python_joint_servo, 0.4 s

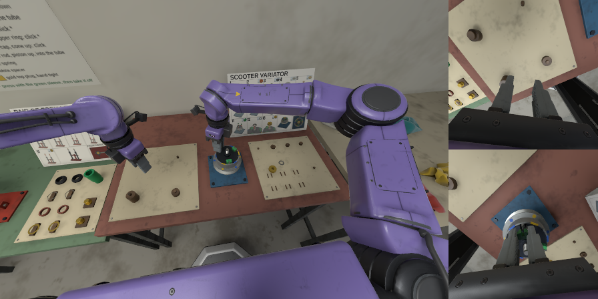R joints 109 25 74 95 77 98 -23, 488 -45 147, 0 0 -100, 87 -49 0, 18. L joints 150 45 35 121 -34 -82 -146, 425 215 176, 0 0 -100, -62 -78 0, 34. Torso joints 703. Base. Head -9 53. Camera 124 -11 605, 60 -9 -80, -15 -99 0
right.servo_j([1.909, 0.428, 1.300, 1.661, 1.350, 1.707, -0.408])
right.gripper.move(0.018)
left.servo_j([2.625, 0.793, 0.611, 2.103, -0.595, -1.432, -2.546])
left.gripper.move(0.034)
torso.move(0.703)
base.move(0.000, 0.000, 0.000)
head.move(-0.150, 0.919)

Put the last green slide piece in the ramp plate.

right.servo_j([1.899, 0.413, 1.287, 1.650, 1.342, 1.704, -0.406])
right.gripper.move(0.000)
